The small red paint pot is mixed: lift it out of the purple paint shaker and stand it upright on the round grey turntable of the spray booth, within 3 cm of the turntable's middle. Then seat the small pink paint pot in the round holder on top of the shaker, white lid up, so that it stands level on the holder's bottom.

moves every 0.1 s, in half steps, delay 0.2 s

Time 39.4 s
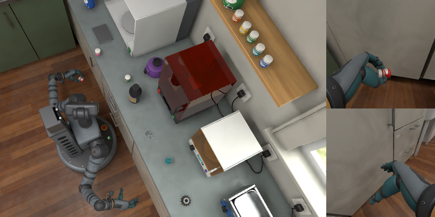C570 R511960263539570559584500446095t515488623i521606624m504606625r487607622l472604602e441978274 L405999488562578492451531418024t515475625i524438625m506434626r490457556l478458551e375992410

R500462502e500462502 L500464500e502462500
R500460500e500458500 L500460500e500460500
R500460500e500458500 L500458500e500458500
R502460500e500460500 L500460500e500458500
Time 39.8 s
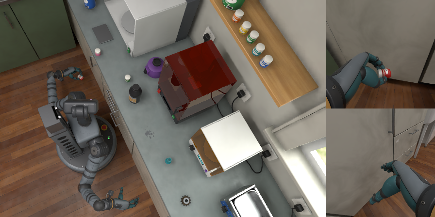C570 R511950263539570559584500446095t515488623i521606624m504606625r487607622l472604602e441969274 L405999488562578492451531418024t515475625i524438625m506434626r490457556l478458551e375983410

R502458500e502458498 L500458500e500460500
R502462500e500460500 L500462500e500462500
R500464502e500462502 L502464500e500462500
R500464502e500462502 L502464500e500462500
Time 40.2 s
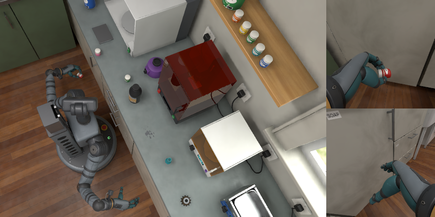C570 R511942263539570559584500446095t515488623i521606624m504606625r487607622l472604602e441960274 L405999488562578492451531418024t515475625i524438625m506434626r490457556l478458551e375974410

R500458500e500458498 L500458502e500460500
R502458500e500458498 L500458502e500460500
R502460502e502460500 L500460500e500460500
R502464502e500462500 L502464500e500460500
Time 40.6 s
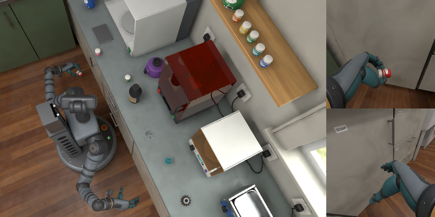C570 R511934263539570559584500446095t515488623i521606624m504606625r487607622l472604602e441951274 L405996488562578492451531418024t515475625i524438625m506434626r490457556l478458551e375966410

R500464500e500462500 L502464500e500462500
R500460500e500460498 L500460500e500462500
R502460500e500460498 L500460500e500462500
R502464500e500462500 L500464500e500462500
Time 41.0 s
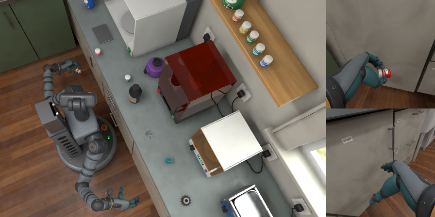C570 R511925263539570559584500446095t515488623i521606624m504606625r487607622l472604602e441943274 L405988488562578492451531418024t515475625i524438625m506434626r490457556l478458551e375957410

R502464500e500462500 L500464500e500462500
R500462502e500462500 L502462502e500460500
R500460502e502460500 L502460502e500460500
R502462500e500460500 L500462500e502460500
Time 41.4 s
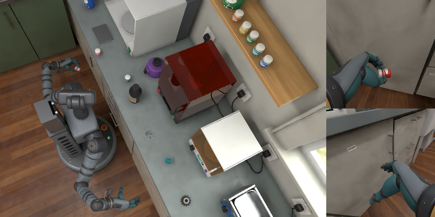C570 R511916263539570559584500446095t515488623i521606624m504606625r487607622l472604602e441934274 L405979488562578492451531418024t515475625i524438625m506434626r490457556l478458551e375949410

R502462500e500460500 L500462500e502460500
R500460500e500458500 L500460500e500460500
R500458502e500458498 L502458500e500460500
R502460502e500460498 L502460500e500460500
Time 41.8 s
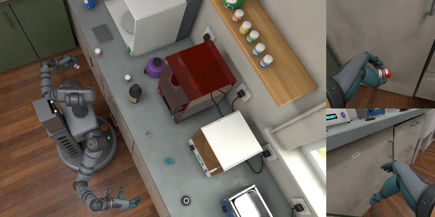C570 R511908263539570559584500446095t515488623i521606624m504606625r487607622l472604602e440925274 L405971488562578492451531418024t515475625i524438625m506434626r490457556l478458551e375940410

R502462500e502460500 L500462502e500460500
R502464500e500462500 L500464502e500460502
R502466502e500464502 L502466500e502462500
R502472502e500468506 L502472500e504464500
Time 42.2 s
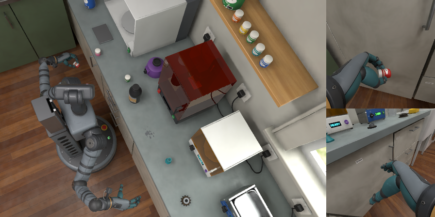C570 R511898263539570559584500446095t515488623i521606624m504606625r487607622l472604602e441917274 L405961488562578492451531418024t515475625i524438625m506434626r490457556l478458551e375931410

R502478500e500474504 L500480500e502472500
R500486500e500484500 L500486500e500482500
R500492500e500492500 L502490500e500492500
hold
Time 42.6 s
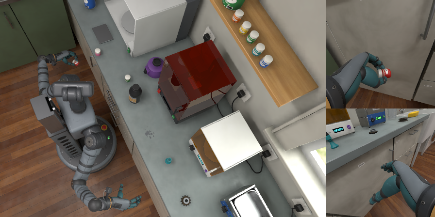C570 R511894263539570559584499446095t515488623i521606624m504606625r487607622l472604602e440911275 L405957488562578492451531418024t515475625i524438625m506434626r490457556l478458551e375925410

hold
L500500502
hold
hold
L500498500
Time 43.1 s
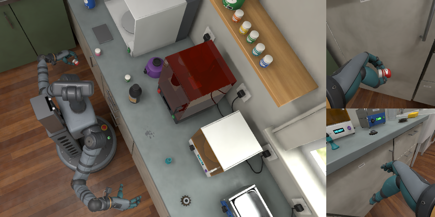C570 R511893263539570559584500446095t515488623i521606624m504606625r487607622l472604602e440911275 L405956488562578492451531418024t515475625i524438625m506434626r490457556l478458551e375925411

R502494502 L500494500
R502486502e500484498 L502486500e500486500
R502478500e500476500 L502478500e500476500
R502472500e500470502 L502472500e500468500
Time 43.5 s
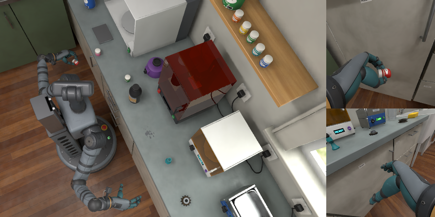C570 R511891263539571559584500446095t515488623i521606624m504606625r487607622l472604602e440910275 L405953488562578492451531418024t515475625i524438625m506434626r490457556l478458551e375923411

R500466500e500464500 L500466500e500464500
R500458502e500458498 L500460500e500460500
R502452502e500454496 L500454500e498458500
R502450502e502452494 L502448500e498456500
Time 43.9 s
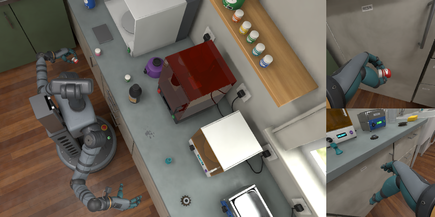C570 R511882263539570559584500446095t515488623i521606624m504606625r487607622l472604602e440902275 L405945488562578492451531418024t515475625i524438625m506434626r490457556l478458551e375916410

R502454500e502454496 L502452502e498458500
R502458500e500458498 L500460502e500460500
R502460500e500460500 L500462500e500460500
R502460502e500460500 L502460500e500460500
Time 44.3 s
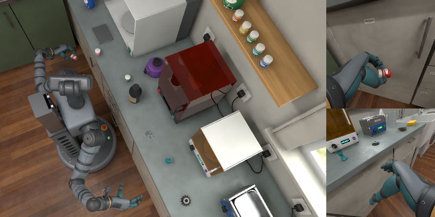C570 R511872263539570559584500446095t515488623i521606624m504606625r487607622l472604602e441892274 L405935488562578492451531418024t515475625i524438625m506434626r490457556l478458551e375906410

R502460502e500460500 L502458500e500460500
R502462500e500460500 L502460502e500460500
R500460500e500460500 L500460502e500460500
R500460502e500460500 L500462500e500460500
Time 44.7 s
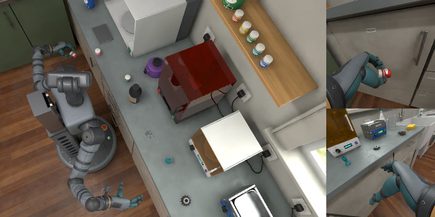C570 R511864263539571559584500446095t515488623i521606624m504606625r487607622l472604602e441883274 L405926488562578492451531418024t515475625i524438625m506434626r490457556l478458551e375897410

R502462502e500460500 L502462500e500460500
R502464500e500462500 L502462500e500460500
R502464500e502462500 L502462502e502462500
R502458502e502458498 L500458502e500460500
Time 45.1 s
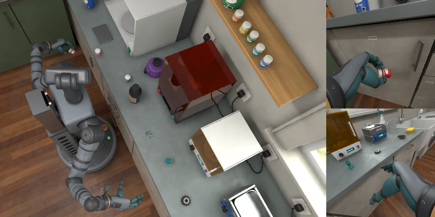C570 R511856263539571559584500446095t515488623i521606624m504606625r487607622l472604602e441874274 L405919488562578492451531418024t515475625i524438625m506434626r490457556l478458551e375889410

R502458502e500458498 L500458500e500460500
R502460500e500460500 L502460500e500460500
R502462500e500460500 L502464500e500460500
R502462502e500462500 L502464502e500460500
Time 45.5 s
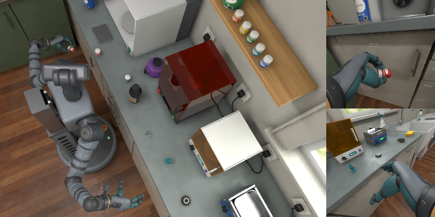C570 R511847263539571559584500446095t515488623i521606624m504606625r487607622l472604602e441866274 L405910488562578492451531418024t515475625i524438625m506434626r490457556l478458551e375880410

R502464502e500462500 L502462502e500462500
R500464500e500462500 L502462500e502462500
R502460500e500460500 L500460500e500460500
R502458502e500458498 L500458500e500458500
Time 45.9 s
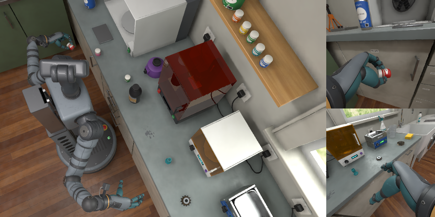C570 R511839263539571559584500446095t515488623i521606624m504606625r487607622l472604602e441857274 L405901488562578492451531418024t515475625i524438625m506434626r490457556l478458551e375871410

R502460502e500460500 L502460502e500460500
R502462500e500460500 L502462502e500460500
R502462500e500460500 L502462500e500460500
R502458502e500458500 L500460500e500460500
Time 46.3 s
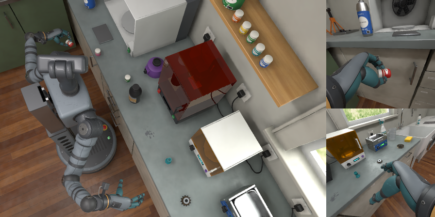C570 R511830263539570559584500446095t515488623i521606624m504606625r487607622l472604602e441848274 L405892488562578492451531418024t515475625i524438625m506434626r490457556l478458551e375862410

R502458502e500458498 L500458500e500460500
R502462502e500462500 L502462502e500460500
R502462500e502462500 L502462502e500460500
R502462500e500460500 L502462500e500460500
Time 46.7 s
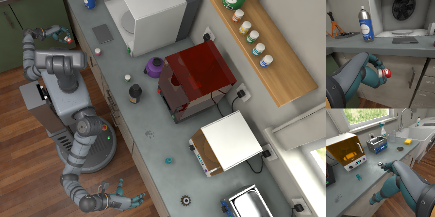C570 R511820263539570559584500446095t515488623i521606624m504606625r487607622l472604602e441839274 L405883488562578492451531418024t515475625i524438625m506434626r490457556l478458551e375854410

R502460502e500460500 L502460500e500460500
R502462502e500462500 L502462500e502462500
R502468502e500464502 L502468502e502462502
R502476500e498470506 L502476502e504466502
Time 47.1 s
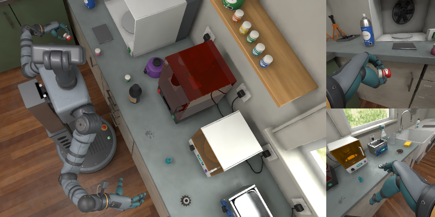C570 R511812263539570559584500446095t515488623i521606624m504606625r487607622l472604602e441831274 L405875488562578492451531418024t515475625i524438625m506434626r490457556l478458551e375845410

R502482500e500478504 L502482502e502476500
R502490502e500488500 L500490500e500488500
R502496502e500496498 L500496500
Re500498498
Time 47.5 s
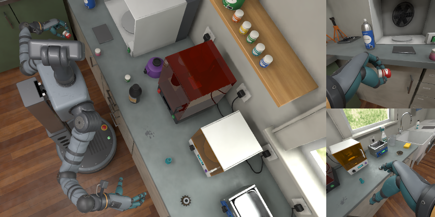C570 R511808263539570559584500446095t515488623i521606624m504606625r487607622l472604602e440826275 L405871488562578492451531418024t516475625i524438625m506434626r490457556l478458551e375840411

hold
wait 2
E486497
E458491
E424484
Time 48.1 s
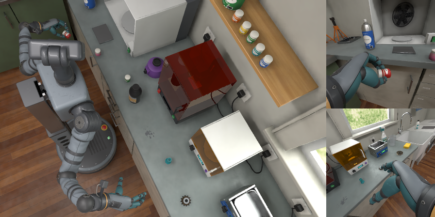C570 R511808263539570559584500446095t515488623i521606624m504606625r487607622l472604602e440826275 L405871488562578492451531418024t516475625i524438625m506434626r490457556l478458551e375840411

E397479
E385476
E393478
E419483
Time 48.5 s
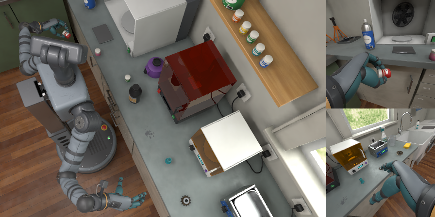C570 R511808263539570559584500446095t515488623i521606624m504606625r487607622l472604602e440826275 L405871488562578492451531418024t516475625i524438625m506434626r490457556l478458551e375840411

hold
hold
hold
hold
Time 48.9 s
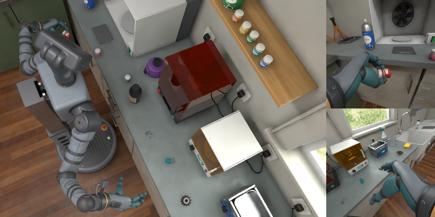C570 R511808263539570559584500446095t515488623i521606624m504606625r487607622l472604602e440826275 L405871488562578492451531418024t516475625i524438625m506434626r490457556l478458551e375840411

hold
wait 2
L519482499506504505500
L535464497514508509500
L552452497519510513500
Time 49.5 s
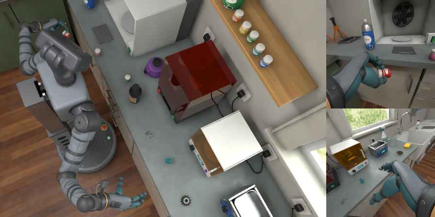C570 R511808263539570559584500446095t515488623i521606624m504606625r487607622l472604602e440826275 L407869488561579493450532420024t516475625i524438625m506434626r490457556l478458551e375840410

L566446499522512516500
L574450503523514518500
L576456506524516519500
R501500502 L581466510526514518500
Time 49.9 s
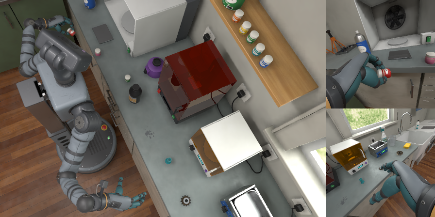C570 R511808263539570559584500446095t515488623i521606624m504606625r487607622l472604602e440826275 L417860488552585500440536429024t516475625i524438625m506434626r490457556l478458551e374839409

L585474515526514518500
L587482518526514518500t501482495i498505499m501510496
L590490521526514518500
L591496523525514517500t501480494m500511496
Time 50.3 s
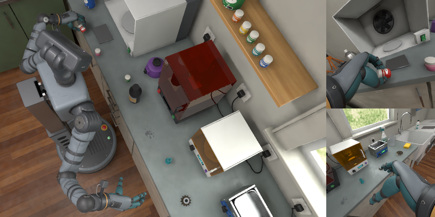C570 R511808263539570559584500446095t515488623i521606624m504606625r487607622l472604602e440826275 L435853490539591512427539443024t516475625i524438625m506434626r490457556l478458551e375840417

L592498524525514517500t501478494i499507498
L592498524526514518500t502478493m499512496
L592498524524514519500
L589500524524514519500t501478493m499513495
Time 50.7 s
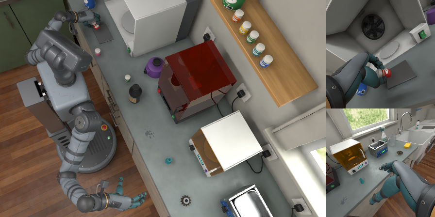C570 R511808263539570559584500446095t515488623i521606624m504606625r487607622l472604602e440826275 L455852496528592525417537459024t516474624i523438625m507434626r490457556l478458551e381840431

L589502524526514518500
L591500523526514518500e564496560
L592500524525514517500
L592500524525514517500
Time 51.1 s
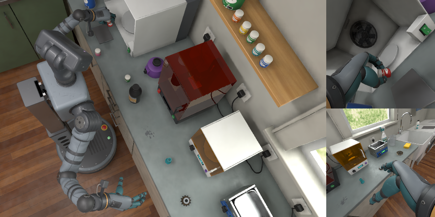C570 R511808264539571559584500446095t515488623i521606624m504606625r487607622l472604602e440826275 L474852502518590540408530475023t516474624i523438625m507433626r490457556l478458551e393839447

L589502524526514518500
L587502523524516519500
L581506523523514518500
L567514523519512513500
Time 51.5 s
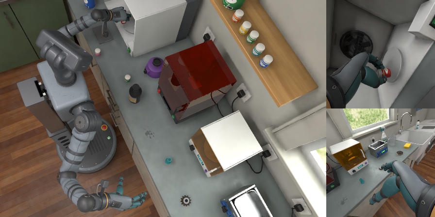C570 R511808264539571559584500446095t515488623i521606624m504606625r487607622l472604602e440826275 L494852508511583555402519490023t516474624i523438625m507433626r490457556l478458551e410836458

L551524522513508508500
L531530519505504504500
L515528514
L504516509
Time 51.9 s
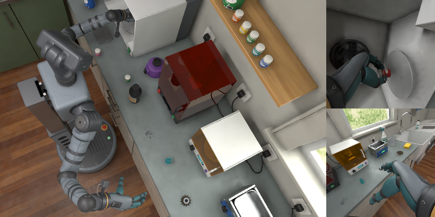C570 R512808264539571559584500446095t515488623i521606624m504606625r487607622l472604602e440826275 L508855513507576565401511499023t516474624i523438625m507433626r490457556l478458551e421835460

L500506503t500482495i499507498m500512496
Lt499485496i499505498m500510496
hold
hold
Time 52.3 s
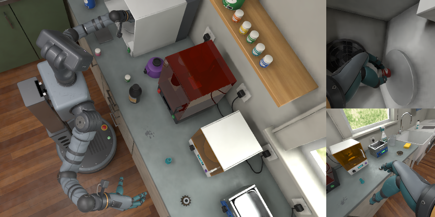C570 R511808264539571559584500446095t515488623i521606624m504606625r487607622l472604602e440826275 L509858515508576564401511499023t516474624i523438625m507433626r490457556l478458551e422835459

Li500505499
hold
L496498498
hold
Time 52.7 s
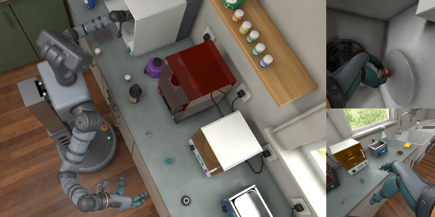C570 R511808264539571559584500446095t515488623i521606624m504606625r487607622l472604602e440826275 L509858515508576564401511499024t516474624i523438625m507433626r490457556l478458551e422835459

hold
hold
L496506501
L494512502497500500500
L494514502
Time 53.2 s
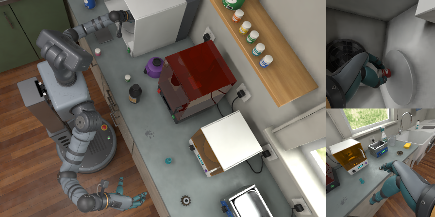C570 R511808264539571559584500446095t515488623i521606624m504606625r487607622l472604602e440826275 L509859515508576564401511499024t516474624i524438625m507433626r490457556l478458551e422835459

L497510500
L499506498
hold
hold
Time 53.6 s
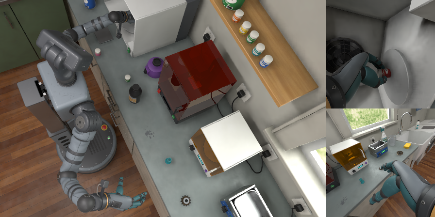C570 R511808264539571559584500446095t515488623i521606624m504606625r487607622l472604602e440826275 L508861515508577563401511499024t516474624i524438625m507433626r490457556l478458551e422836459

Lt500492498i499502499m500505498
Lt501500500i500499500m500500501
Lt500501500m500499500
Lt500501500i500498500m500498500
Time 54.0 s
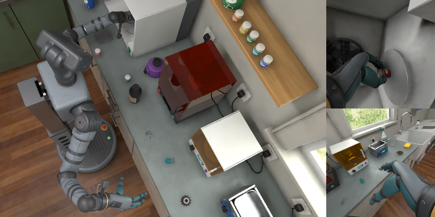C570 R511808264539571559584500446095t515488623i521606624m504606625r487607622l472604602e440826275 L508861515508577563401511499025t515475624i523437625m507433626r490457556l478458551e422836459

Lt500502500i500498500m500498499
Lt500502500i500497500m500497500
Lt500507500i500490500m500492499r500502504l500501503
Lt499512500i500485500m499488499r500501504
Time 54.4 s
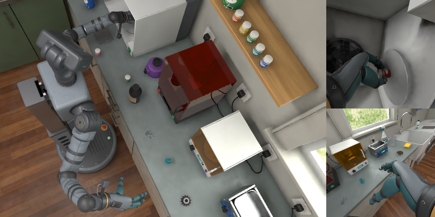C570 R511808264539571559584500446095t515488623i521606624m504606625r487607622l472604602e440826275 L508861515508577563401511499030t516477625i523435625m507430626r490457556l478458551e422836459

L497500500i500485500m499489499r500502507l501502506
Lt500506500i500491500l501501503
Lt500502500r500500504l500500502
Lr500500502l500500502
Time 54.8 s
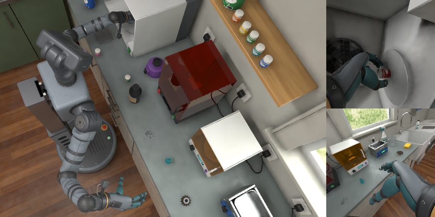C570 R511808264539571559584500446095t515488623i521606624m504606625r487607622l472604602e440826275 L508861515508577563401511499055t515488625i524419625m506418625r490459562l479460556e422836459

Lr500500502
hold
Lr500500502l500500502
hold
L499496498l501500501
L499490498
L498474497
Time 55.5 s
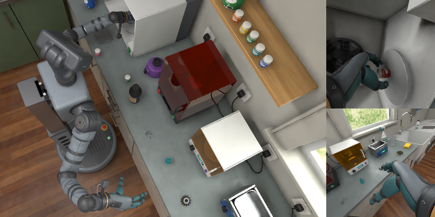C570 R511808264539571559584500446095t515488623i521606624m504606625r487607622l472604602e440826275 L508861515508577563401511499056t515489625i524418625m506417625r490459566l478460559e422836459

L497454492
L494438485497500500500
L488432477493498498500e500490510
L478432464486496495500
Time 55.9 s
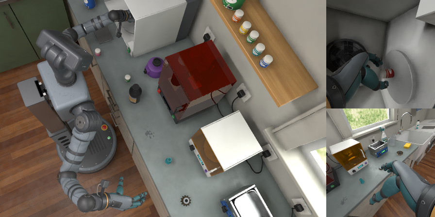C570 R511808264539571559584500446095t515488623i521606624m504606625r487607622l472604602e440826275 L508854513508577563401511499056t515489625i524418625m506417625r490459566l479460559e421834461

L467436445475494493500
L455442431469492491500
L448450426465492489500
L444462424463492490500
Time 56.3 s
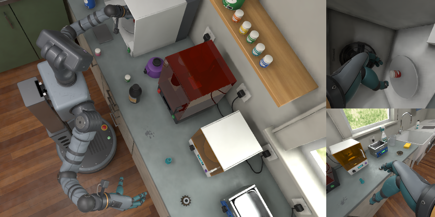C570 R511808264539571559584500446095t515488623i521606624m504606625r487607622l472604602e440826275 L502838501510586550402516493056t515489625i524418625m506417625r490459566l479460559e418832462

L440478425463492490500
L432498428463490490500e462530466
L426518430461490491500e457544447
L422532433461492491500e449548431
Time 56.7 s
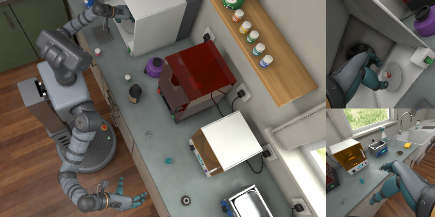C570 R511808264539571559584500446095t515488623i521606624m504606625r487607622l472604602e440826275 L489833484516595527404521482056t515489625i524418625m506417625r490459566l479460559e410836458

L420542442463492490500
L421550449463490490500
L418552456463490490500
L418552463463492490500
